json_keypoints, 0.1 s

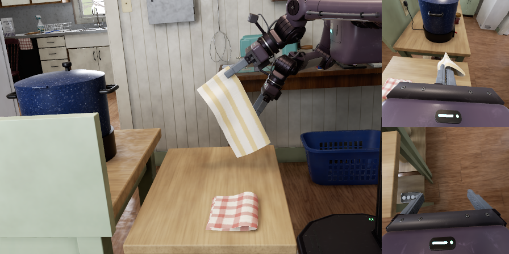R 403 -121 794, 56 0 -83, 0 -100 0, 110. L 489 280 1019, 84 0 -55, 1 -100 0, 2. Camera 449 1464 1224, 13 -95 -29, -99 -11 -8
{"right": {"points": [335.6, -121.9, 893.6, 403.0, -56.5, 794.5, 403.3, -186.5, 794.2]}, "left": {"points": [388.7, 279.5, 1084.5, 489.2, 268.9, 1018.9, 489.1, 291.2, 1018.8]}}

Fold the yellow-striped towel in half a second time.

{"right": {"points": [336.0, -122.2, 893.5, 403.4, -56.8, 794.5, 403.7, -186.8, 794.1]}, "left": {"points": [389.3, 279.3, 1084.5, 489.8, 270.0, 1018.8, 489.6, 290.0, 1018.8]}}
